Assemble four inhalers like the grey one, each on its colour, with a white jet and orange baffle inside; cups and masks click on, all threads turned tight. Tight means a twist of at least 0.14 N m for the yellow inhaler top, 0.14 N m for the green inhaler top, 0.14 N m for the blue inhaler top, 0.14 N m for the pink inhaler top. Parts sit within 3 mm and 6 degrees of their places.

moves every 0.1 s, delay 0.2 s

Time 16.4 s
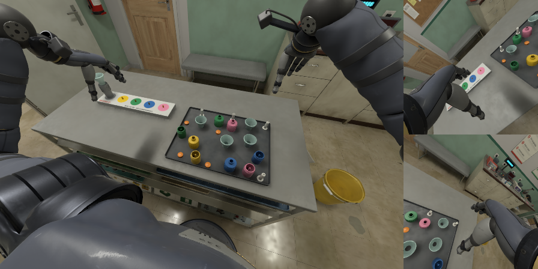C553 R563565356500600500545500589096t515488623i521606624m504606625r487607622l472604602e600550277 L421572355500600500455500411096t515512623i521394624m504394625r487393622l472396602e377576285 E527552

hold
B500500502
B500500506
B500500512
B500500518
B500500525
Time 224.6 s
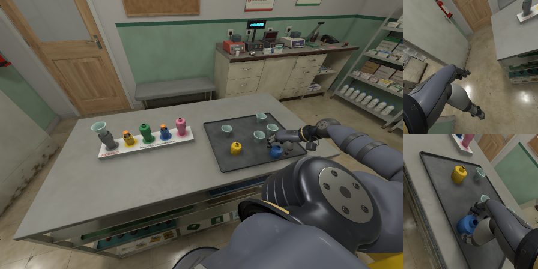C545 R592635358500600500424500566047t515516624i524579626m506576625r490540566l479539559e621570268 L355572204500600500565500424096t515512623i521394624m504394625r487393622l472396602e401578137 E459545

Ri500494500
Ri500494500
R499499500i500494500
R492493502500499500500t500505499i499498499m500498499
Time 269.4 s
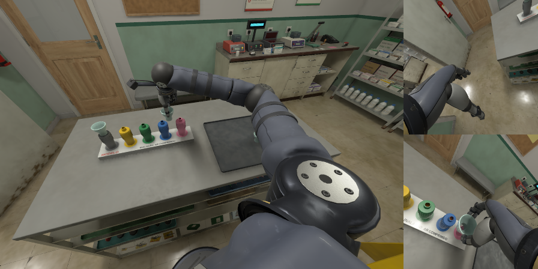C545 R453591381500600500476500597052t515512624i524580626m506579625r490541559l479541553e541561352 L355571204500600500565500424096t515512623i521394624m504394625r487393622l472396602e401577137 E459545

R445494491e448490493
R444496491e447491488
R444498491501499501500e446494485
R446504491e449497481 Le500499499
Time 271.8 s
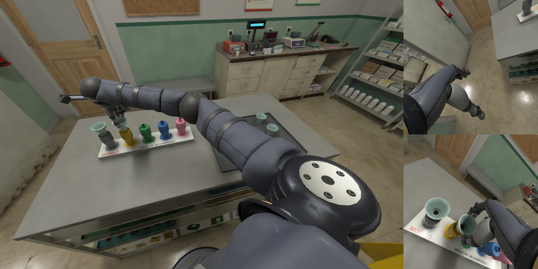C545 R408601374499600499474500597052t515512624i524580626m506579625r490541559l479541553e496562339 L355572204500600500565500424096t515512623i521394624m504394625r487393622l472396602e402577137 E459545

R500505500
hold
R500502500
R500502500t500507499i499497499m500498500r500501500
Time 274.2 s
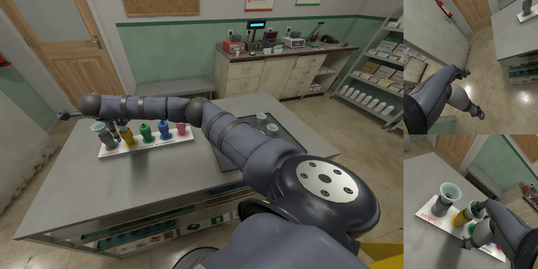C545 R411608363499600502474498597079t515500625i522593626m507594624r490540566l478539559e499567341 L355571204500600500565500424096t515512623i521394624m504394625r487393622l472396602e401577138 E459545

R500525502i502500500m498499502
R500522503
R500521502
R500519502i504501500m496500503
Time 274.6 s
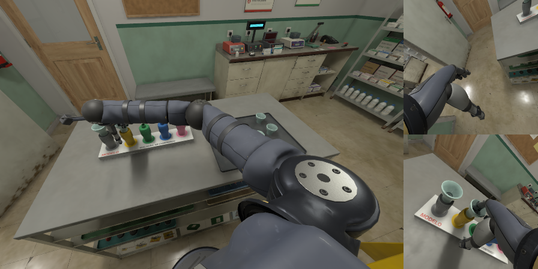C545 R410610364498600505474495596078t515500625i521593625m508593624r490540566l478539559e499568341 L355571204500600500565500424096t515512623i521394624m504394625r487393622l472396602e401577138 E459545

R500514502
R500507502i505501500
R500495502m495500503e499491501
R501483501i506501500m495501502
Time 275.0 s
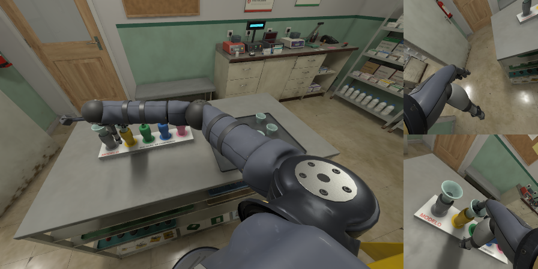C545 R410610363498600504474496596078t515500625i521593625m508593625r490540566l478539559e499568341 L355571204500600500565500424096t515512623i521394624m504394625r487393622l472396602e401577138 E459545

R501475501i506502500m495501501
R501472501
R499479506i499500500m502500499
R496487513i497499500m503500498
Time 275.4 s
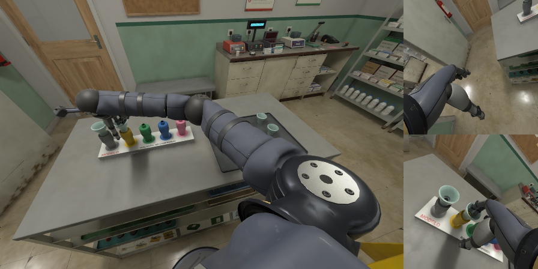C545 R411601363500600500474499597079t515500625i527594625m503593627r490540566l478539559e499563340 L355571204500600500565500424096t515512623i521394624m504394625r487393622l472396602e402577137 E459545

R494495521
R493500525
R495505520
R497506512
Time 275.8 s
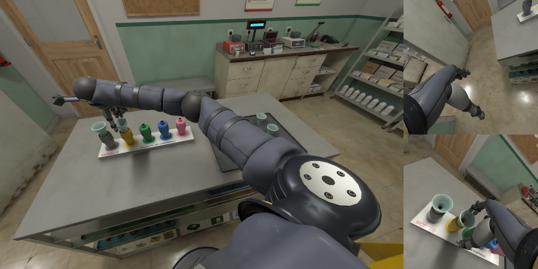C545 R409598371500600500474500597079t515500625i524593625m506593625r490540566l478539559e496560339 L355571204500600500565500424096t515512623i521394624m504394625r487393622l472396602e402577137 E459545

R499505505
hold
hold
hold
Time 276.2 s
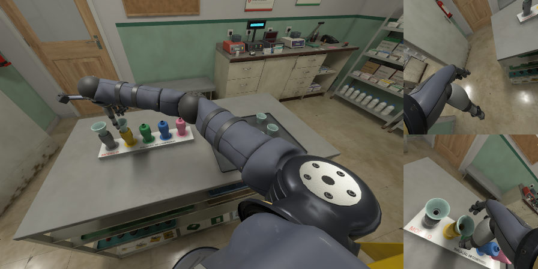C545 R408600374500600500474500597079t515500625i524593625m506593625r490540566l478539559e495561338 L355571204500600500565500424096t515512623i521394624m504394625r487393622l472396602e402577137 E459545

R501504500t500504500i500494500m500495500
R500508500
R500508500t500504500m500495500
R500506500t500504500i500495500m500495500
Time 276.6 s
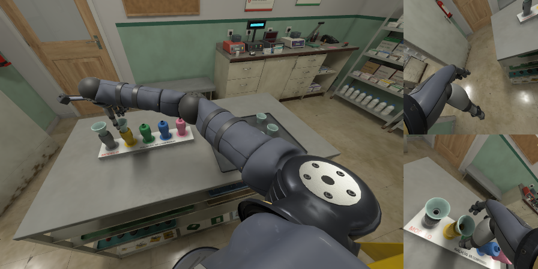C545 R408602374500600500474500597072t515502625i524589625m506590625r490540566l478539559e495562338 L355571204500600500565500424096t515512623i521394624m504394625r487393622l472396602e402577137 E459545

Rt500504500i500495500m500495500
Rt500504500i500495500m500495500
Rt500504500i500495500m500495500
Rt500504500i500495500m500495500
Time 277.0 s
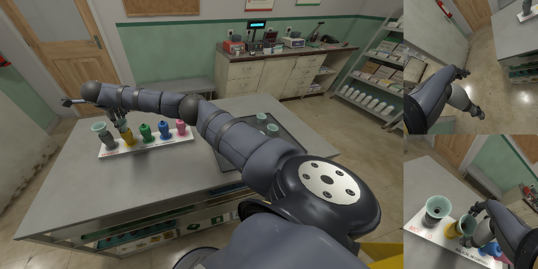C545 R408603374500600500474500597061t515507625i524583625m506584625r490540566l478539559e495563338 L355571204500600500565500424096t515512623i521394624m504394625r487393622l472396602e402577137 E459545

Rt500504500i500495500m500495500
Rt500504500i499500500m500495500
Rt500504500i500501500m501500500
R500498499t500504500m500501500
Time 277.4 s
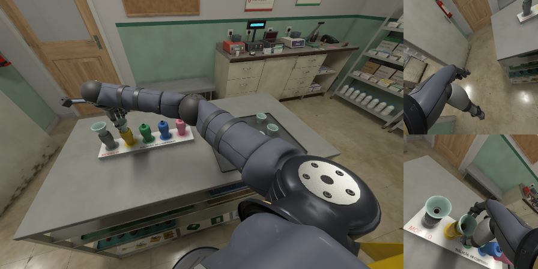C545 R408603374500600500474500597054t515511625i524580625m506579625r490540566l478539559e495563338 L355571204500600500565500424096t515512623i521394624m504394625r487393622l472396602e402577137 E459545

Rt500501500i500499500m500499500
R500498499t500504500i500496500m500495499r500501498l501501498
R500498500m500494499r500500497
Rt500505500i500496500l501501497
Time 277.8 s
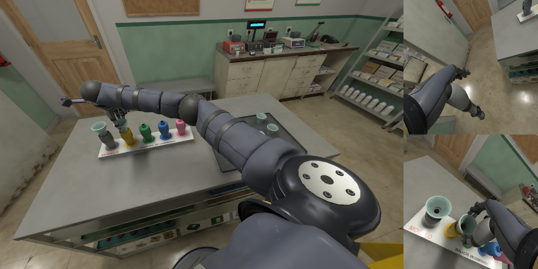C545 R408603374500600500474500597053t515512625i524581625m506580625r490540566l478539559e495562338 L355571204500600500565500424096t515512623i521394624m504394625r487393622l472396602e402577137 E459545

Rr500500497
Rr500500497l500500498
Rt500504500i500498500m500497500r500500498
R500500499t500501500i500499500m500499500r500500501l500500501
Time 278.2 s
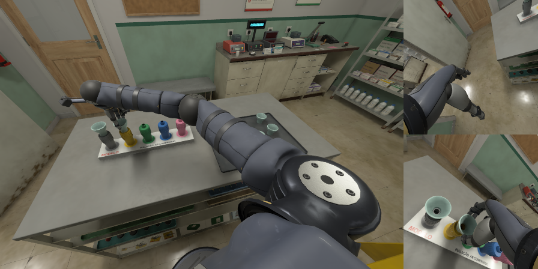C545 R408603374500600500474500597052t515512625i524580626m506579625r490540562l479540556e495562338 L355571204500600500565500424096t515512623i521394624m504394625r487393622l472396602e402577137 E459545

R500501499t500499500i500501500m500501500
Rt500498500i500502500m500502500
R502499500t500496500i500504500m500503500
R512493503500501500500t500495500i500504500m500504500
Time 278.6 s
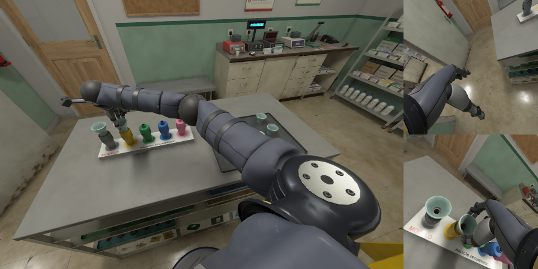C545 R408603374500600500474500597054t515511625i524581626m506581626r490540563l479540557e495563338 L355571204500600500565500424096t515512623i521394624m504394625r487393622l472396602e402577137 E459545

R525488506500503500500t500488500i500512500m500513500r500500502l500500501e522495514
R540489511500504500500t500488500i500513500m500515500e537494520
R551494514499505500500r500500502l500500502e545500521
R556497516499505500500m500505499e550504519
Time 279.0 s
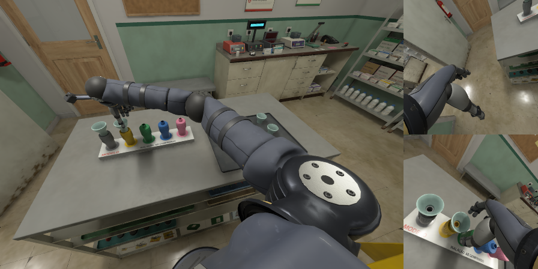C545 R418599376500600501477499597076t515501625i524592626m506592626r490540565l478540558e504561344 L355572204500600500565500424096t515512623i521394624m504394625r487393622l472396602e402577137 E459545

R556500515500505500500r500500501e550505515
R555502515500505499500l500499501e550505511
R555503515499505499500e549502508
R555505515499505499500e548502505
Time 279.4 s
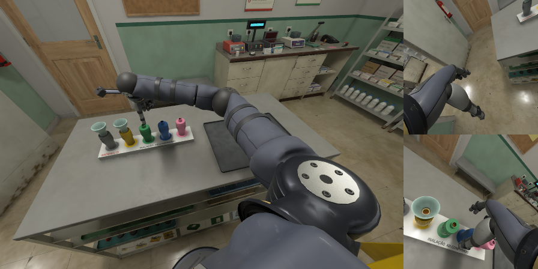C545 R444599384500600501486499599085t515497625i524596626m506597625r490540566l478539559e526563350 L355572204500600500565500424096t515512623i521394624m504394625r487393622l472396602e402577137 E459545

R555505515500505500500l501500500e548500502
R555505515500505500500
R555505514500505500500
R555505514499505500500
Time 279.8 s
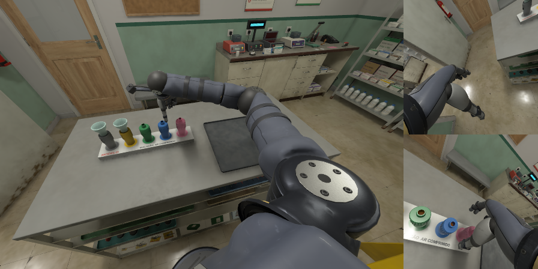C545 R468601390500600500493500600085t515497625i524596626m506597625r490540566l479539560e547563351 L355571204500600500565500424096t515512623i521394624m504394625r487393622l472396602e401577137 E459545

R554506515499505500500
R554507515500505499500
R555507515500505499500
R555507514500505500500
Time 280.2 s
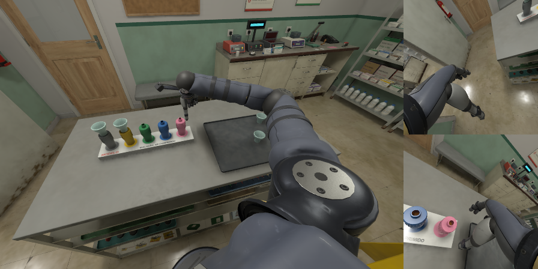C545 R488604395500600500500500600085t515497625i524596626m506597625r490540566l479539560e566563347 L355571204500600500565500424096t515512623i521394624m504394625r487393622l472396602e401577137 E459545

R555507514500505500500
R554507515500505500500
R554508515500505500500
R554508515500505500500
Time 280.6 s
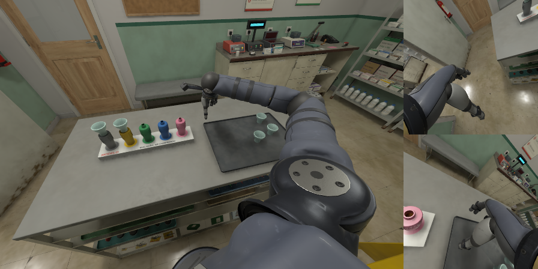C545 R512607401500600500507500600085t515497625i524596626m506597625r490540566l479539560e583561339 L355571204500600500565500424096t515512623i521394624m504394625r487393622l472396602e401577137 E459545

R555508515500505500500
R555509514500505500500
R554509514500506500500
R554509515500506499500
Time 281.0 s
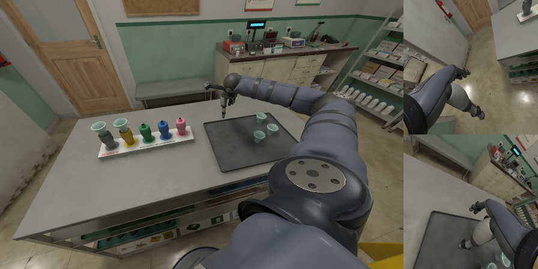C545 R538611408499600500515500599085t515497625i524596626m506597625r490540566l479539560e595557331 L355571204500600500565500424096t515512623i521394624m504394625r487393622l472396602e401577137 E459545

R554510515500505499500
R554511514500505500500
R554511514501505500500
R554511514501505500500
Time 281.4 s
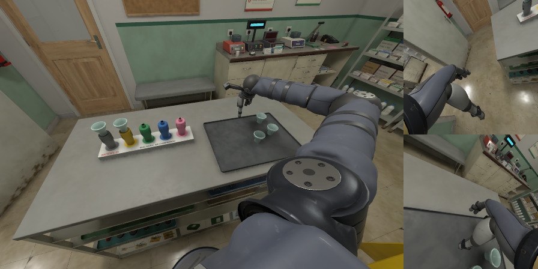C545 R559615414500600499522501597085t515497625i524596626m506597625r490540566l479539560e601554325 L355571204500600500565500424096t515512623i521394624m504394625r487393622l472396602e401577137 E459545

R553511514500505500500
R550512513500505500500
R544513512500504500500
R533512509500503499500
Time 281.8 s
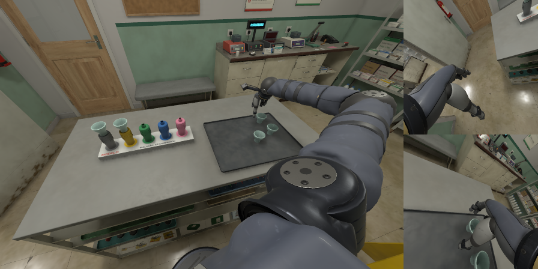C545 R581620420499600500529500596085t515497625i524596626m506597625r490540566l479539560e603552323 L355571204500600500565500424096t515512623i521394624m504394625r487393622l472396602e401577137 E459545

R520510506
R509506502501501500500
hold
hold
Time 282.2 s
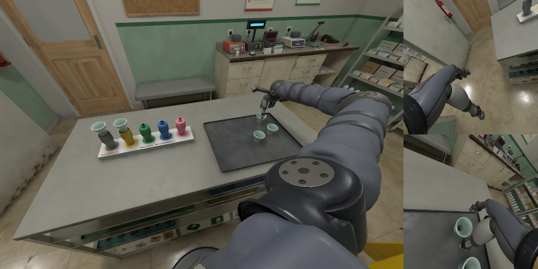C545 R591624422500600500532500595085t515497625i524596626m506597625r490540566l479539560e602553323 L355571204500600500565500424096t515512623i521394624m504394625r487393622l472396602e401577137 E459545

hold
hold
R500506500t500502500i500497500m500495501
R500511499t500503500i500496500
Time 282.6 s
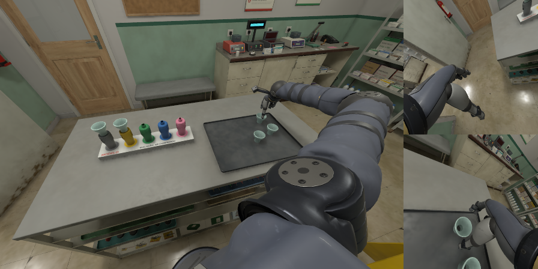C545 R592624422500600500532500595085t515497625i524596626m506597625r490540566l479539560e602553323 L355571204500600500565500424096t515512623i521394624m504394625r487393622l472396602e401577137 E459545

R500512499m500495500
R500511500t500503500i500496500m500495500
R500509500i500496500m500496500
R500507500t500502500m500495500
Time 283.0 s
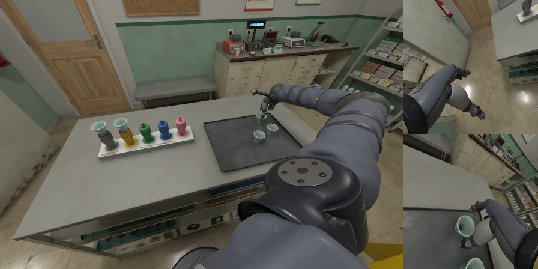C545 R592629422500600500533500595077t515500625i524592626m506591625r490540566l479539560e601554324 L355571204500600500565500424096t515512623i521394624m504394625r487393622l472396602e401577137 E459545

Rt500502500i500496500m500495500
Ri500496500m500495500
R500500500t500502500i500496500m500495500
Ri500496500m500495500
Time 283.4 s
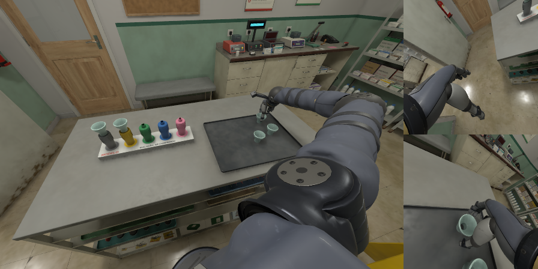C545 R592631422500600500532500595068t515503625i524586626m506584626r490540566l479539560e601554325 L355571204500600500565500424096t515512623i521394624m504394625r487393622l472396602e401577137 E459545

Rt500502500i500496500m500495500
Ri500496500m500495500
Rt500502500i500495500m500494500
Ri500495500m500494500
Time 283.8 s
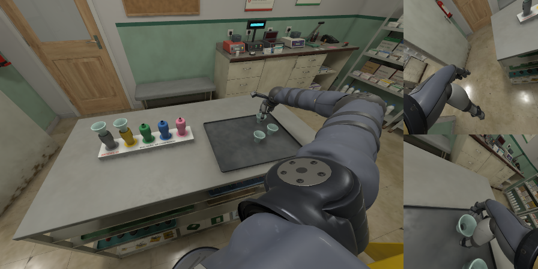C545 R592631422500600500532500595060t515505625i524582626m506578626r490540566l479539560e601554325 L355571204500600500565500424096t515512623i521394624m504394625r487393622l472396602e401577137 E459545

Rt500502500i500495500m500494500
Ri500495500m500494500
Rt500497500i500494500m500499500
Ri500494499
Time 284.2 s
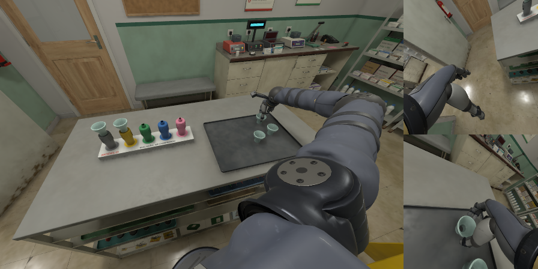C545 R592631422500600500532500595055t515505625i524576626m506573626r490540566l479539560e601554325 L355571204500600500565500424096t515512623i521394624m504394625r487393622l472396602e401577137 E459545

R500500499i500494499
Rt500499500i500499500m500498500
Rt500505500i499499500m500496499r500500499l500500499
Rt500506500i499499500r500500497l500500497
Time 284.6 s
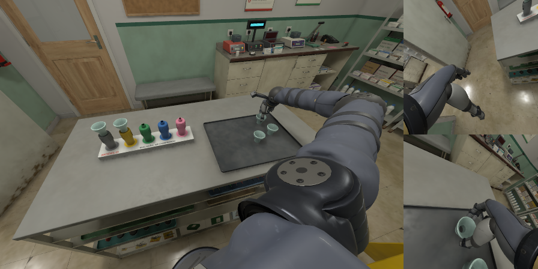C545 R592631422500600500532500595055t515502625i524571625m506573626r490540566l479539560e601554325 L355571204500600500565500424096t515512623i521394624m504394625r487393622l472396602e401577137 E459545

Ri499497500
Ri500496499m500497499r500500497
R494495498500499500500i500495499m500496499r500500497l500500498
R484487496500498500500t500505500l500501498
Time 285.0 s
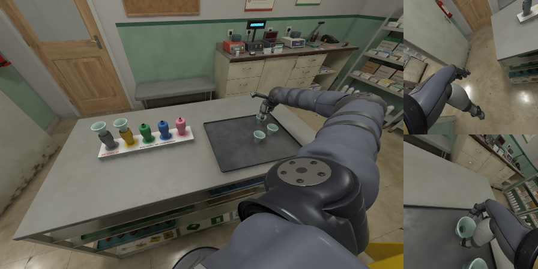C545 R592631422500600500532500595053t515503625i523571626m506571625r490540563l479539557e601554325 L355571204500600500565500424096t515512623i521394624m504394625r487393622l472396602e401577137 E459545

R471481492500497500500r500501498
R459478489500496500500
R452478487500495500500i500498500m500498500r500501498l500501499
R450480487499495500500
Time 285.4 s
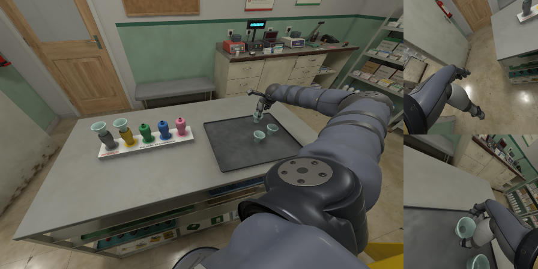C545 R580624419500600501528500596052t515503624i524570625m506570625r490541560l478540555e602552323 L355571204500600500565500424096t515512623i521394624m504394625r487393622l472396602e401577137 E459545

R449482487499495500500
R449483487500494500500
R449483487500494500500
R448483487500495500500
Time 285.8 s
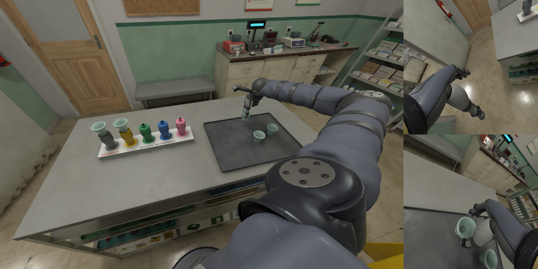C545 R559616413500600500521500598052t515503624i524571625m506570626r490541559l478541554e601553324 L355571204500600500565500424096t515512623i521394624m504394625r487393622l472396602e401577137 E459545

R448484486499495500500
R448485486499494500500
R448485487500494501500
R448486487500495501500
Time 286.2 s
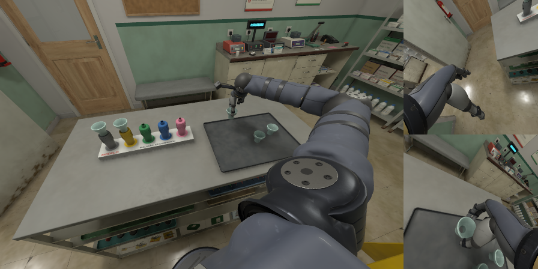C545 R534608407500600500512500599052t515503624i524571625m506570626r490541559l478541554e595557330 L355571204500600500565500424096t515512623i521394624m504394625r487393622l472396602e401577137 E459545

R448486487500495500500e473508520
R448486486500494500500
R448486486500494500500
R448488486499494500500
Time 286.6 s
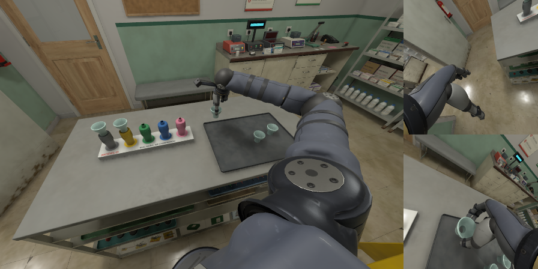C545 R514602402500600500505500600052t515503624i524571625m506570626r490541559l478541554e584561338 L355571204500600500565500424096t515512623i521394624m504394625r487393622l472396602e401577137 E459545

R447488487499494500500
R447488487500495500500
R447489486500495500500
R447489486500494500500e458501512
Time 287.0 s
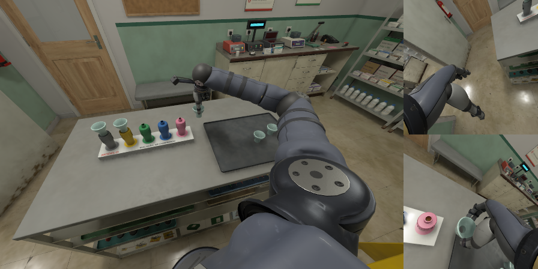C545 R491597396500600500496500600052t515503624i524571625m506570626r490541559l478541554e568565346 L355571204500600500565500424096t515512623i521394624m504394625r487393622l472396602e401577137 E459545

R448490486500494500500e457498510
R448491486500495500500e454496508
R447493486500495501500
R446494486501494501500
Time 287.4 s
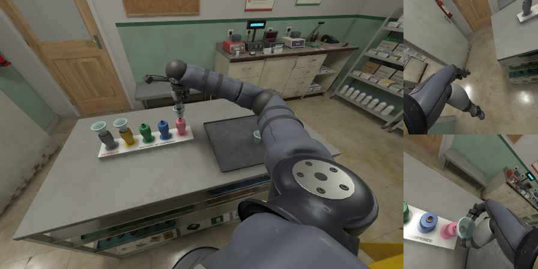C545 R469593390500600500488501599052t515503624i524571625m506570626r490541559l478541554e549564351 L355571204500600500565500424096t515512623i521394624m504394625r487393622l472396602e401577137 E459545

R446496486501494500500
R447498486500494500500
R450503486500495500500
R454509487500495501500
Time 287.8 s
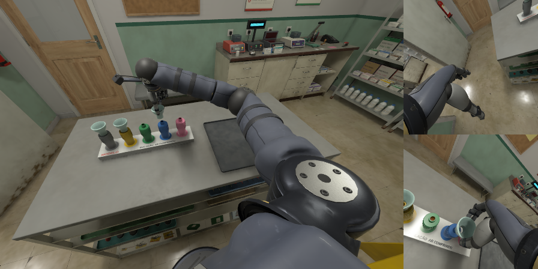C545 R443591384500600500479500598052t515503624i524571625m506570626r490541559l478541554e529564351 L355571204500600500565500424096t515512623i521394624m504394625r487393622l472396602e401577137 E459545

R465513491500496501500e472501493
R481515495
R493511499
R499508499
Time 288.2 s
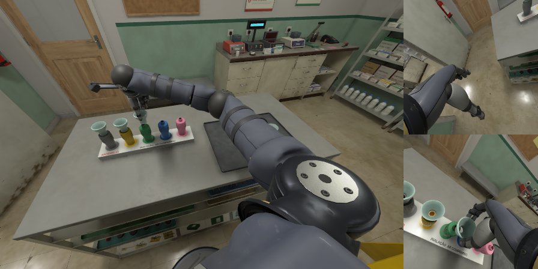C545 R430596380500600500474500597052t515503624i524571625m506570626r490541559l478541554e516564348 L355571204500600500565500424096t515512623i521394624m504394625r487393622l472396602e402577137 E459545

hold
R500501500
hold
hold
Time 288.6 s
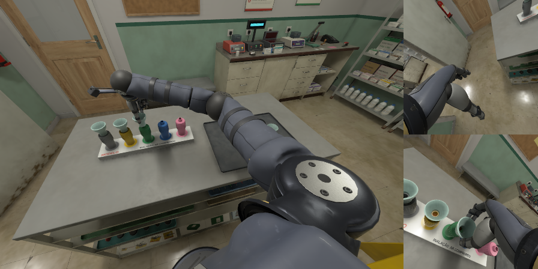C545 R430598380500600500475500597052t515503624i524571625m506570626r490541559l478541554e516565347 L355571204500600500565500424096t515512623i521394624m504394625r487393622l472396602e402577137 E459545

hold
hold
R499500503
R498501506
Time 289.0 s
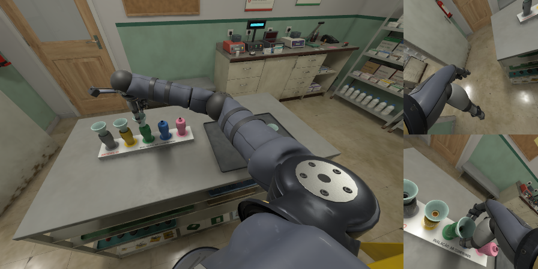C545 R430598380500600500475500597052t515503624i524571625m506570626r490541559l478541554e516566347 L355571204500600500565500424096t515512623i521394624m504394625r487393622l472396602e401577137 E459545

R499501505
R500502502t501506500i499496499r500501500
R500503501
R500505500
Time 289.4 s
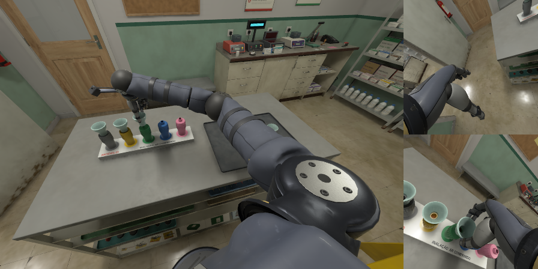C545 R429599382500600500475500597052t515503624i524571625m506570626r490541559l478541554e515566347 L355571204500600500565500424096t515512623i521394624m504394625r487393622l472396602e402577137 E459545

R500506500
R500507500
R501509500
R501509500t500508501i500495500m500495499
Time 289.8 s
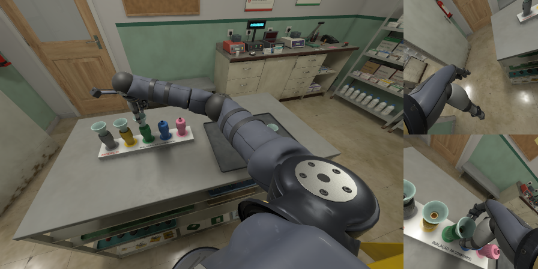C545 R429600382499600500474500597051t515504624i524570625m506570626r490542559l478541554e515567347 L355571204500600500565500424096t515512623i521394624m504394625r487393622l472396602e401577137 E459545

R500505500
R500503500i500496500m500494499
Rt499506500
hold
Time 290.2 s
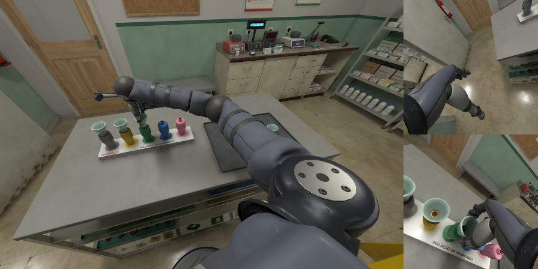C545 R429603382500600500475500597047t516506625i524567625m506568626r490542559l478541554e515568347 L355571204500600500565500424096t515512623i521394624m504394625r487393622l472396602e401577137 E459545

hold
hold
R500499501
hold
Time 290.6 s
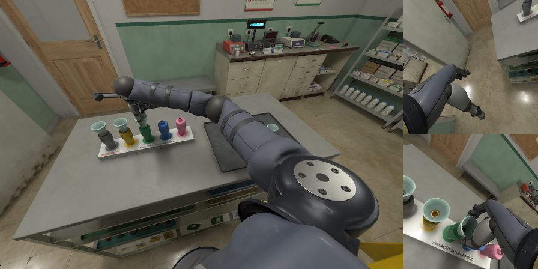C545 R429603382500600500475500597047t515506625i524567625m506568626r490542559l478541554e515568347 L355571204500600500565500424096t515512623i521394624m504394625r487393622l472396602e402577137 E459545

R499500500
R499500499
R500500498
hold
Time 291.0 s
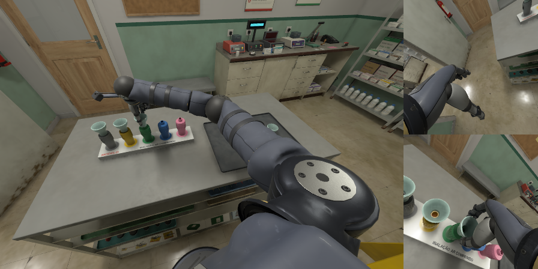C545 R429603382500600500475500597047t515506625i524567625m506568626r490542559l478541554e515568347 L355571204500600500565500424096t515512623i521394624m504394625r487393622l472396602e402577137 E459545

R502500499
hold
R502499500
hold
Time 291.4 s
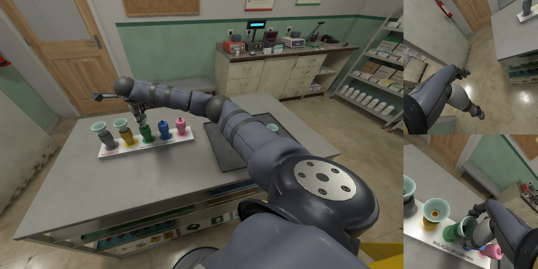C545 R429603382499600500475500597047t515506625i524567625m506568626r490542559l478541554e516568347 L355571204500600500565500424096t515512623i521394624m504394625r487393622l472396602e402577137 E459545

R501500501
R500501500
hold
hold
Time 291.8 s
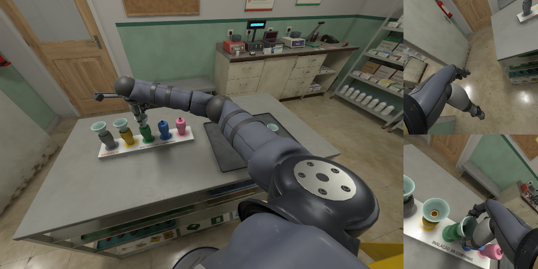C545 R429603382500600500475500597047t515506625i524567625m506568626r490542559l478541554e516568347 L355571204500600500565500424096t515512623i521394624m504394625r487393622l472396602e402577137 E459545

hold
R500500501
R499500502
R499500501
